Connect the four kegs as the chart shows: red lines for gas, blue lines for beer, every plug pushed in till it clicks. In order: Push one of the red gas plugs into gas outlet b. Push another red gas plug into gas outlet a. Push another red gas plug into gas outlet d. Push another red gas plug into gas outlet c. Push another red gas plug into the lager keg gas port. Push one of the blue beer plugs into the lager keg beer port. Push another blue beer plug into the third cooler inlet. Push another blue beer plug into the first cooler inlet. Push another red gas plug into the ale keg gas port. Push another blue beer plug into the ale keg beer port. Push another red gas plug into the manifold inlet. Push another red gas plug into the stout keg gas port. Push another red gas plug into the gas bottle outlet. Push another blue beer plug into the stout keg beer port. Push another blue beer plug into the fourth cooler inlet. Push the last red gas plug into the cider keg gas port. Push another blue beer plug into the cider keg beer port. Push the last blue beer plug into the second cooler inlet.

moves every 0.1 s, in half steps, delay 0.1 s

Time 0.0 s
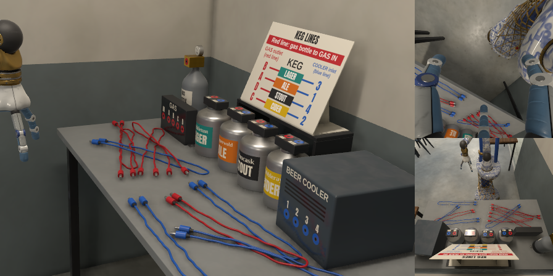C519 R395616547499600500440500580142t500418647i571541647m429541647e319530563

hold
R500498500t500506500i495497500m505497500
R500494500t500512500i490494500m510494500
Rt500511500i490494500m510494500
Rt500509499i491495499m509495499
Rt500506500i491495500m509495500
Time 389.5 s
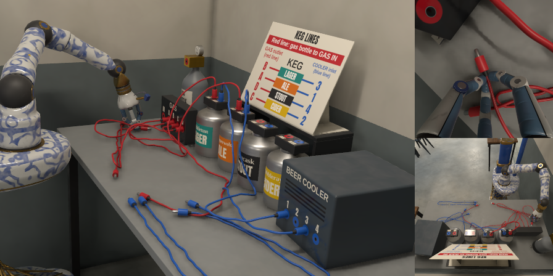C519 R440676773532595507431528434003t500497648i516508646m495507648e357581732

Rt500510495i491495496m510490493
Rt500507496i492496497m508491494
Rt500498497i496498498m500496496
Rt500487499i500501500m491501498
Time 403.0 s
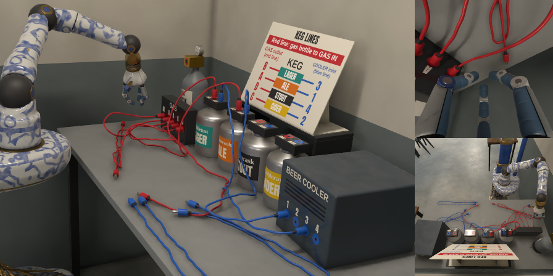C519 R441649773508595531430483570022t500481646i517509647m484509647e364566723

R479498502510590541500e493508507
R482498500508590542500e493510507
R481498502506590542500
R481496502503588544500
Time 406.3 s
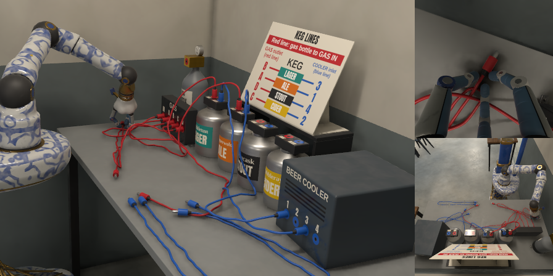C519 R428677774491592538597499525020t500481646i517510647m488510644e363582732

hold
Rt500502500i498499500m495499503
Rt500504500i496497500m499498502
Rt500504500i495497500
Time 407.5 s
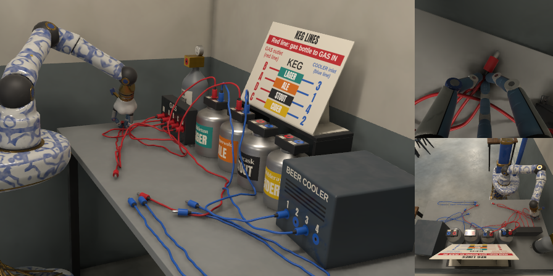C519 R428677774490592539597500525006t500488648i509507649m494507647e364582732

Ri492494498
Rt500505498i494495496m503496498
Rt500508496i490492492m507493496
Rt500512494i486490489m511491493
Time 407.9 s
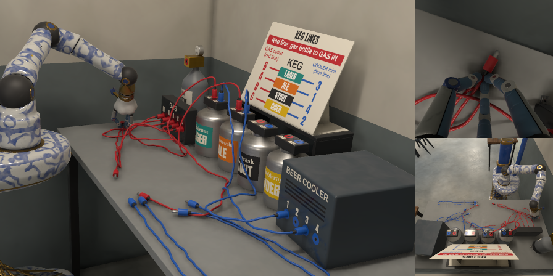C519 R428677774490592539597500525004t500487647i506506649m494506646e364582732

Rt500511495
R500506502i488490491
R500498502
R498486502
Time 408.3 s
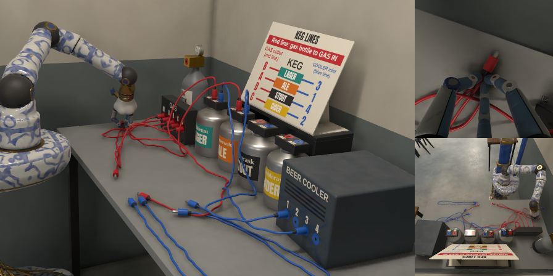C519 R428677774490592539597500525002t500488647i505506648m494505646e364582732

R498464498
R501444494t500508497i491492494m507494496
R502430490t500506498i494493496m505496498e487464483
R500428488t500507497i493493495m505495497e485466483
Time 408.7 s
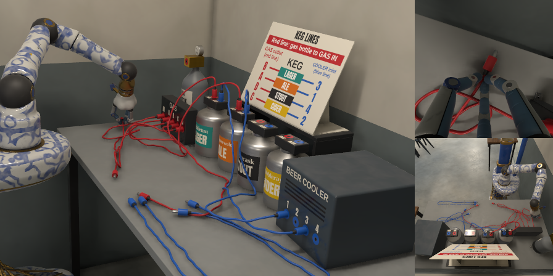C519 R427670774490592539597500525003t500487647i505506648m494505646e363578730

R500442488
R502464492t500508496i491493494m507495496
R501484496t500507497i493493495m506495497
R500494498i493494495m505496497
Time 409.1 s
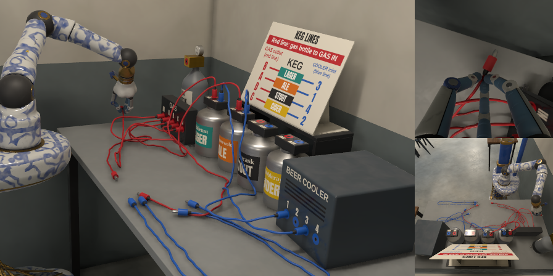C519 R428658772490592539597500525003t500487648i506506648m494505647e361572727

hold
hold
hold
R488502498
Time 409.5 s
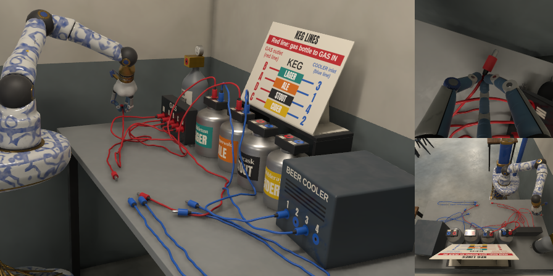C519 R428658771490592539597500525003t500487648i506506648m494505647e361571727

R473504493500498500500
R446504485500494500500
R423504476500490500500
R409502467500486500500e436472473
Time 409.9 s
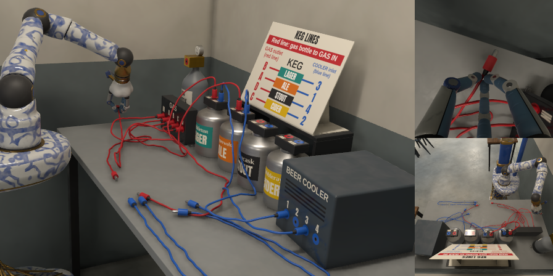C519 R424658770490592539597500526004t500487648i506506648m494505647e356569725

R404502460498482500500t500508496i491493494m507495496e433472468
R405498454496478499500t500509496i490492494m508494495e437468461
R406490450494474501500t500510495i489491493m509493494e442464454
R410480449490470500500t500511495i488491492m510493494e445466450
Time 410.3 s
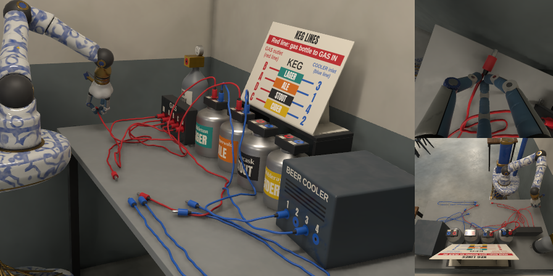C519 R402659762486592537592499538003t500487648i506505648m494505647e343562718

R421470445484464497500t500512494i488491491m511492493
R453452440479462492500
R487436432476464489500
R512426429474468487500i488491492
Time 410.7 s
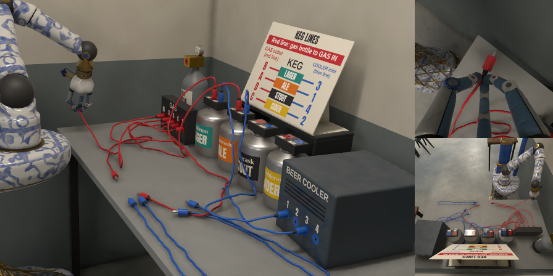C519 R387652750482595524581501559002t500487648i505505647m494505647e332555707

R526426430474472487500
R537428430475474485500
R544430431475474483500
R554432435475478481500e491502496
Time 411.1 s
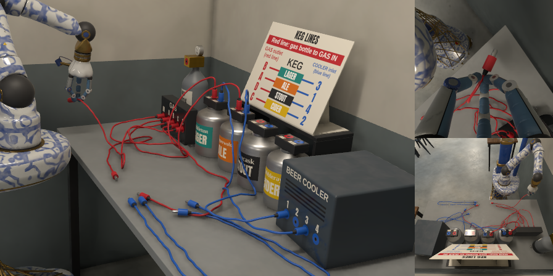C519 R391637735488599505567504574002t500487648i505505647m494505647e329550698

R559438439477482481500e486520520
R557448448481486484500e493522525
R551458459484488487500
R538470471488492489500
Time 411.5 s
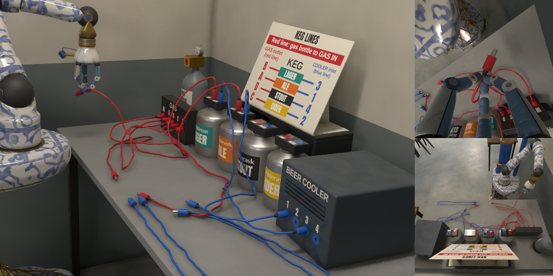C519 R402625722501600490557508582002t500487648i505505647m494505647e327551699

R526482483
R512492492497500495500t500510495i490492493m510493494
R505498497498500498500t500508496i493494495m506495496
Rt500507497i494494496m505496497
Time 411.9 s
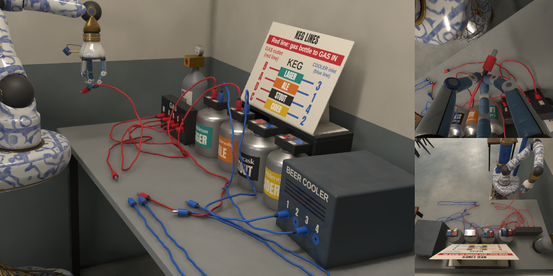C519 R408620717506599485554509583002t500487648i505505647m494505647e328552700

hold
hold
hold
R505488495
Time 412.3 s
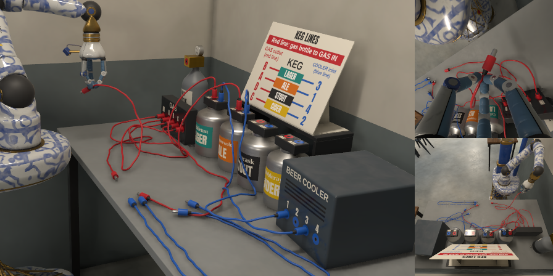C519 R408620717507599485554509583003t500486648i505505647m494505647e328552700

R515474487e504502509
R535462468500498500500e517502516
R555456450498496498500e533488507
R572458435499494494500e539490510
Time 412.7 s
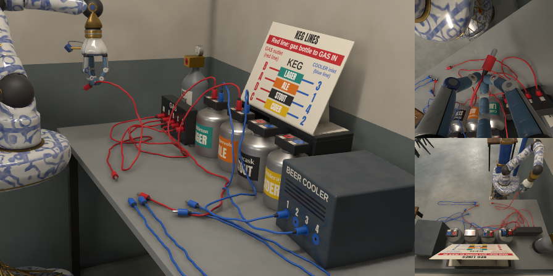C519 R412616714507599485554509584003t500486648i505505647m494505647e329552702

R580460426500492488500t500508496i493494495m507495496e537496518
R584466425499490484500t500509496i492493494m508494495e538506524
R587468424498490479500t500510496i490493494m509494495e542508527
R588470426498488477500t500511495i489492493m510493494e543502521
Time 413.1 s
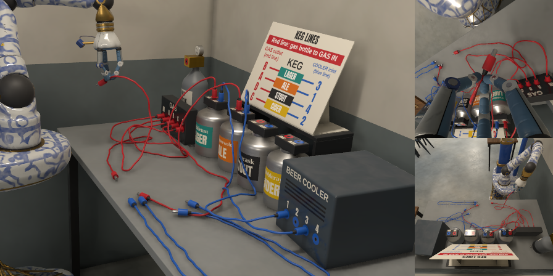C519 R428607700514598486550505587003t500486648i505505647m494505647e338550704

R590472426497488475500i488491492m511492493e544490507
R592474427497486475500t500512494e548494506
R594474429495486473500e548488495
R595474433496486471500m511492493
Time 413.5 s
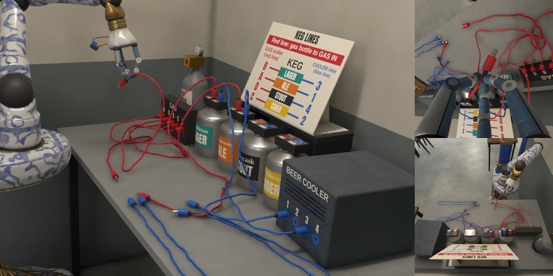C519 R447601684530594487542499591002t500487648i505505647m494505647e349549707

R597474434496486469500
R599476436496486469500
R601478443494486468500e549478467
R603478445494486468500e552478464
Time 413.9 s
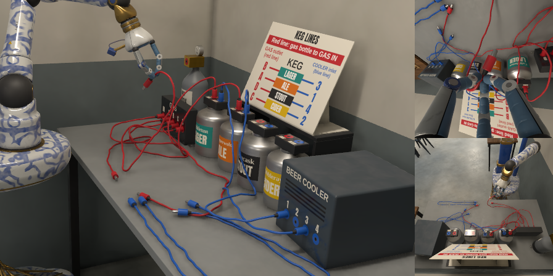C519 R468596670549586488532495595002t500487648i505505647m494505647e359543700

R606478448494488468500e553474449
R608478452495488466500
R609480457495488466500
R611484463492488468500
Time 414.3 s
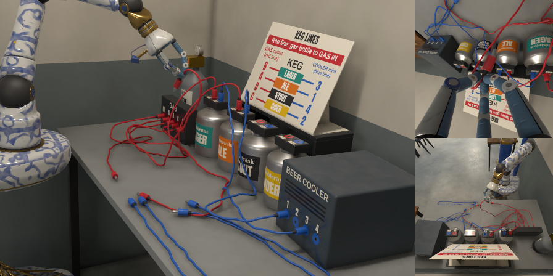C519 R490591659567574491521493598002t500487648i505505647m494505647e372538690

R616486470492490470500
R616490481494490470500
R616498491496490471500
R616508503495492473500
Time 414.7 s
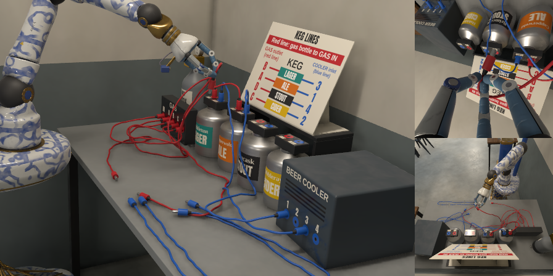C519 R515589652580559493512496599002t500487648i505504647m494505647e388538679

R613520515495494476500
R601530526496494479500
R583538531500494482500
R563548529501496486500
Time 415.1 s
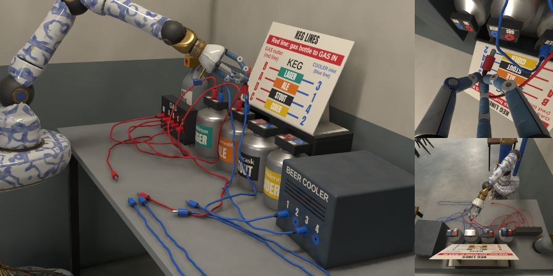C519 R538593654589546495506498600002t500487648i505504647m494505647e405544674

R549560522
R533558519501500494500
R514544509501500496500
R503524505
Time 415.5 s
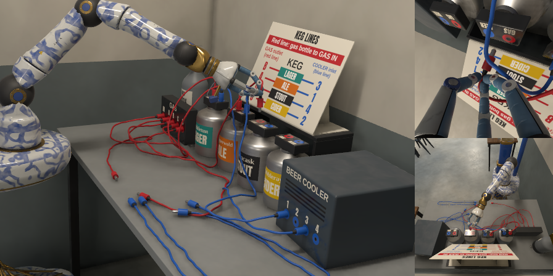C519 R548603658591541496505498600002t500487648i505504647m494505647e416553676

R500512500t500511495i489493493m509493494
Rt500508496i493495495m506495496
Rt500507497i494496496m505496497
hold
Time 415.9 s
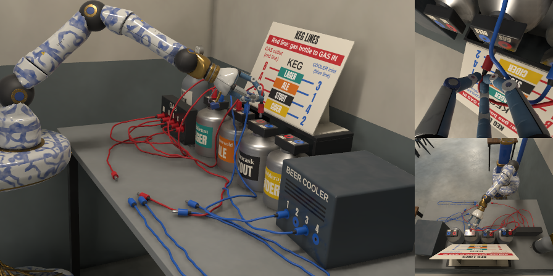C519 R549608659592539497505498600002t500486648i505504647m494505647e417556680

hold
R501502504502500500500
R504504511504500501500
R505508513506500501500
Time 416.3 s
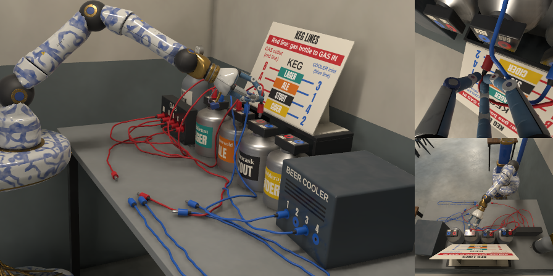C519 R549608659592540497505497600003t500486648i505504647m494505647e417556680

R505512515508500500500
R504510511506500499500
R503508507504500501500
hold
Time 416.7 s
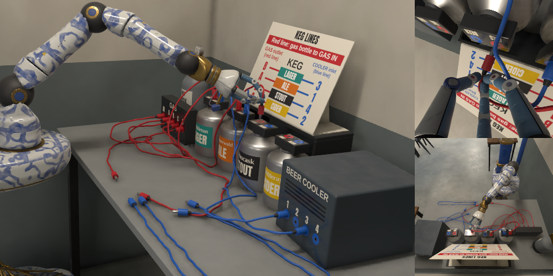C519 R550611662592540499505493600003t500486648i505504647m494505647e418557680

hold
Ri493495496
Rt500509496i492494496m507494496
Rt500510495i490494494m509493494
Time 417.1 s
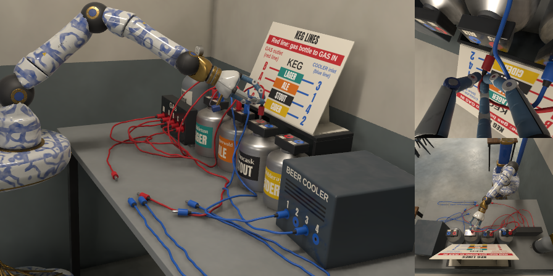C519 R550611662592540499505492600003t500486648i505504647m494505647e418557680

R500506502501500496500t500511495i489493493m510493494
R500508502501500494500t500512494i488493492m511492493
R500510502i488492492
R500510498502502498500t500510496i491494495m508494495
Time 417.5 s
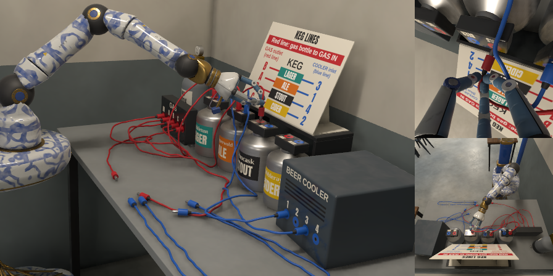C519 R550612662592538500504491600002t500486648i505503647m494505647e419559683

R500510498t500507497i494496497m505496497
R500510502
Ri494496496
Rt500508496i493496496m506495496
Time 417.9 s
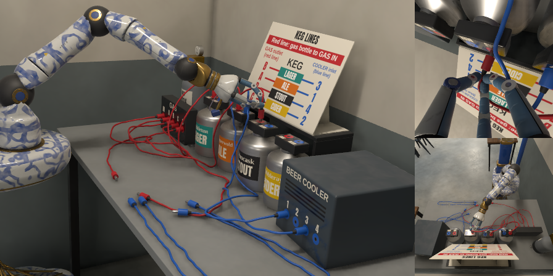C519 R550614662593538499505491599003t500486648i505503647m494505647e419560684

Rt500509496i492495495m507494496
Rt500510495i491494494m508493494
R500502500t500512495i489493493m510493494
R500506500t500512494i488493492m511492493
R500508500t500513494i488492492m511492492
R502510500
R502512498t500512494
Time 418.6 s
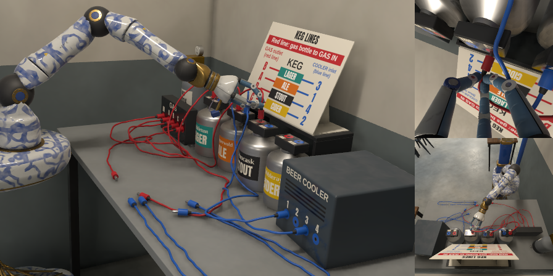C519 R550614662593537499505491599002t500487648i505504647m494505647e419561685

R500514498
R500512498
R500514500i488492492
R502516500
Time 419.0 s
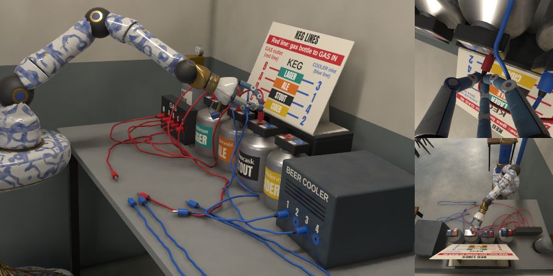C519 R550616662593537499505491599002t500487648i505504647m494506647e420562686

R502516500
R502518498t500511495i489492493m510492494
R502520498t500508496i492494495m507494495
R502522498500500502500
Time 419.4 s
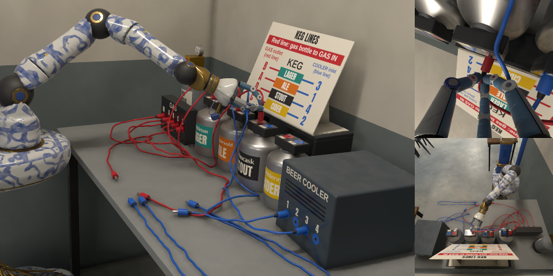C519 R550617662593537499505491599002t500487647i504504647m494506647e420563687

R502522498
R502522500
R502520500t500507497
R502520500
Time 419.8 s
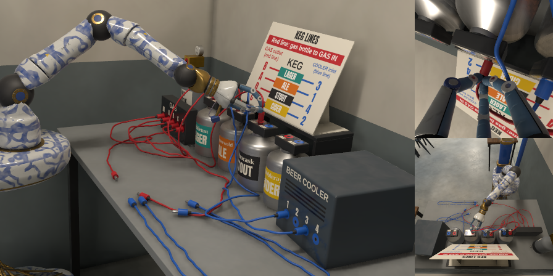C519 R550618662593537499504491599003t500489646i502505646m490506648e421564687

R502520500
R502520500
hold
hold
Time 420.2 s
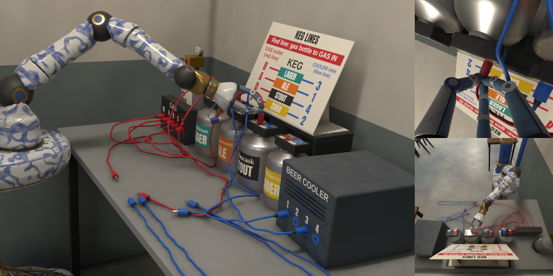C519 R550619662593536499504491599003t500489646i501505646m490506648e421565688

R504512501
R504504501
R504498501
R504492501
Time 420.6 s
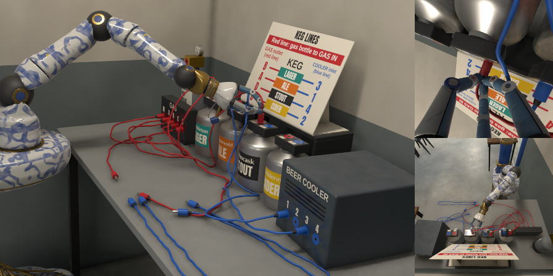C519 R550619662593537499505491599003t500489646i502505646m490506648e421564688

R502492498
R502494498
hold
hold
Rt500505498i495495496m509494496
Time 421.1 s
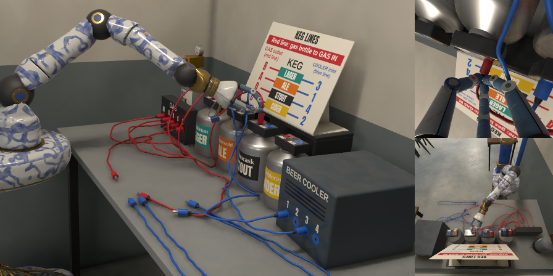C519 R550619662593538499505491599002t500489647i503504647m491506647e421563687

Rt500500499i503499498m502498497
Rt500494500i510503500m495502499
Rt500493500i513505500m492504499
Rt500493500i512506501m491504500
Ri511505501m490504501
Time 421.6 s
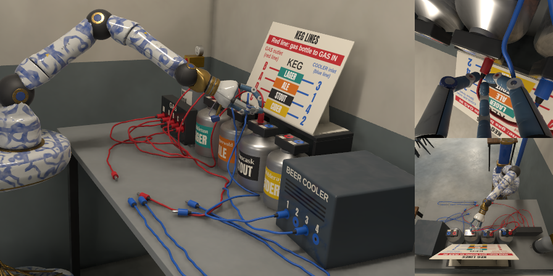C519 R550618662593538499505491599013t500483646i511508645m490508645e421563686

Rt500499500i510503501m491503501
Rm491502502
R496496501m491502502
R487490502
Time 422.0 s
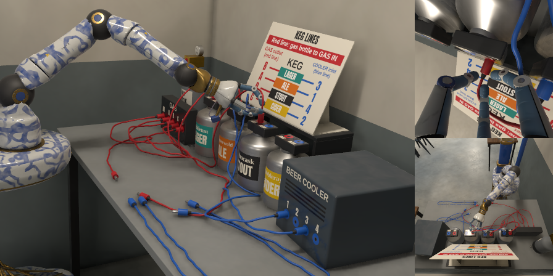C519 R550618662593538499505491599023t500481646i520511646m486509645e421563686

R471478500i500499501m492502503
R453466501i499499501
R441460500i498499500
R434456501i497499500m503499500
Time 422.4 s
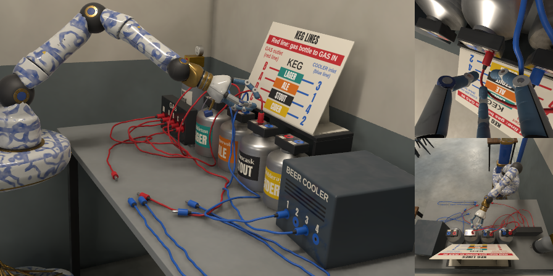C519 R543613662593537499505491599028t500481646i520511647m478511648e416558687

R434458501i497499500m505499499
R443462501
R457472500m503499499
R472482498
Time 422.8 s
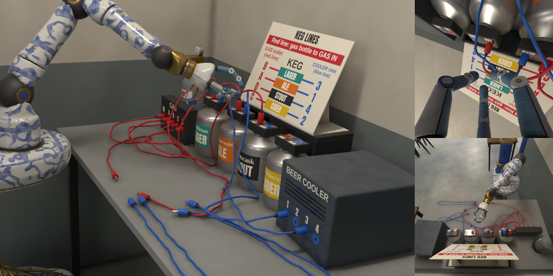C519 R531605662593537499504491599024t500481646i518510647m482510647e403548687

R484492501
hold
hold
hold
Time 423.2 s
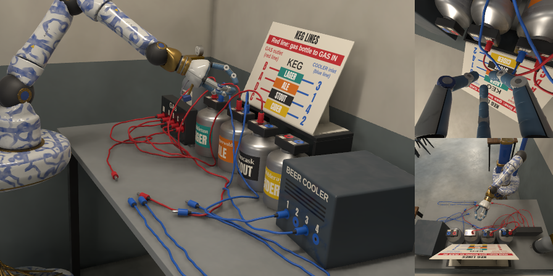C519 R527603662593537499505491599023t500481646i517509647m483510647e399545686

hold
hold
B498503500
B494510499
B488520498
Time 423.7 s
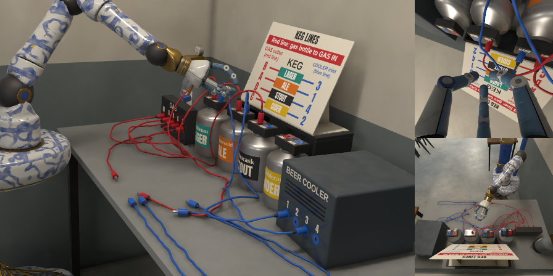C519 R527603663593538499505491599023t500481646i517509647m483510647e398545686

B484526498
B483528498
B485525498
R502500498 B489517498
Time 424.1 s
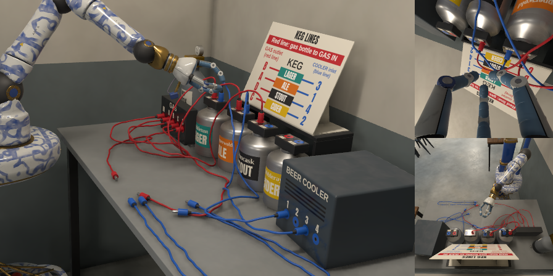C519 R517603667593537499505491599023t500481646i517509647m483510647e389545691

hold
hold
hold
hold
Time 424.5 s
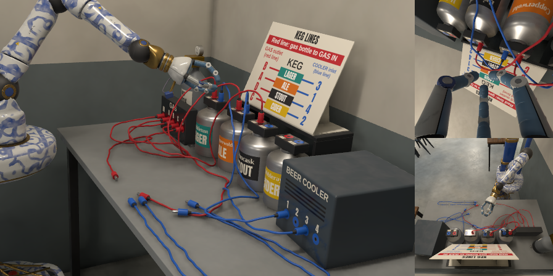C519 R513603669593538498506491599023t500481646i517509647m483510647e385545693

hold
hold
R487502495508504502500
R469506490520512504500
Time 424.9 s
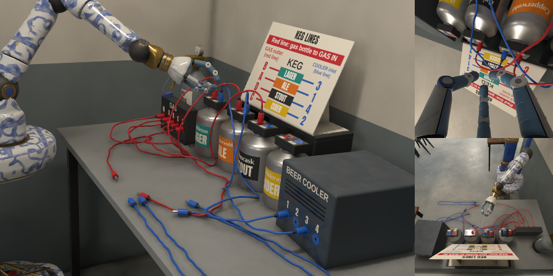C519 R513603669593538498506490599023t500481646i517509647m483510647e385545693

R448514483541524510500
R433520480558536514500
R423522476570546516500
R425524479576552517500
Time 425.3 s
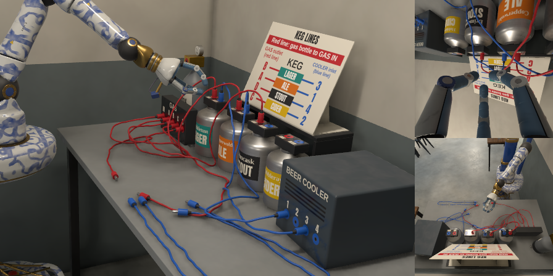C519 R501606665589545493527460588023t500481646i517509647m483510647e377539688

R430526482578558516500
R433526487577562513500
R438528492573566513500
R441528490569568512500
